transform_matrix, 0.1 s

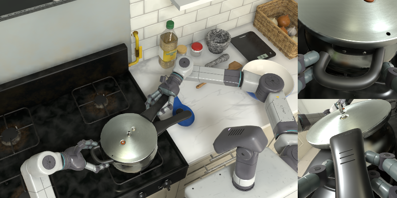R 537 83 153, -46 83 -31, 88 38 -29, 27, tips 0 -24 145, 12 29 146, -12 12 142. L 466 364 132, 10 -78 -62, -99 -13 0, 80, tips 0 52 145, 12 -45 146, -12 -47 146. Camera -85 452 1214, 52 -28 -80, -46 -89 2
right matrix: 0.125 0.878 -0.461 0.537 0.410 0.377 0.830 0.083 0.903 -0.293 -0.313 0.153; gripper: 0.027; thumb: 0.000 -0.024 0.145; index: 0.012 0.029 0.146; middle: -0.012 0.012 0.142
left matrix: 0.085 -0.991 0.104 0.466 -0.610 -0.134 -0.781 0.364 0.788 0.003 -0.616 0.132; gripper: 0.080; thumb: 0.000 0.052 0.145; index: 0.012 -0.045 0.146; middle: -0.012 -0.047 0.146

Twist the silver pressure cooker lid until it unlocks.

right matrix: 0.098 0.855 -0.510 0.551 0.425 0.428 0.798 0.092 0.900 -0.295 -0.322 0.149; gripper: 0.013; thumb: 0.000 0.005 0.132; index: 0.012 0.001 0.138; middle: -0.012 0.011 0.142
left matrix: 0.102 -0.987 0.124 0.468 -0.606 -0.160 -0.779 0.362 0.789 0.004 -0.615 0.131; gripper: 0.066; thumb: 0.000 0.016 0.140; index: 0.012 -0.020 0.143; middle: -0.012 -0.018 0.142
